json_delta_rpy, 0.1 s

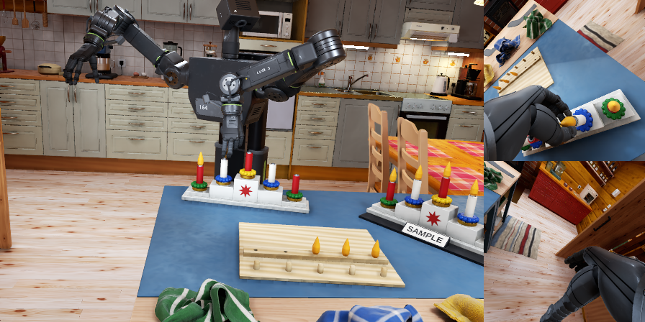R 493 -283 336, 0 0 -100, 100 0 0, 81, tips 13 -10 103, 18 89 104, 3 90 105, -11 90 102, -24 88 86. L 384 166 159, -31 -21 -93, -77 -52 38, 13, tips 13 -25 104, 19 -52 105, 5 -51 104, -8 -34 51, -17 -33 46. Base. Camera 1519 724 480, -88 -39 -26, -42 91 7

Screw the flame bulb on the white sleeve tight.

{"left": {"position": {"x": 0.4, "y": -0.4, "z": -0.1}, "rotation": {"roll": -0.1, "pitch": 0.0, "yaw": -12.3}, "grip": 0.00}}
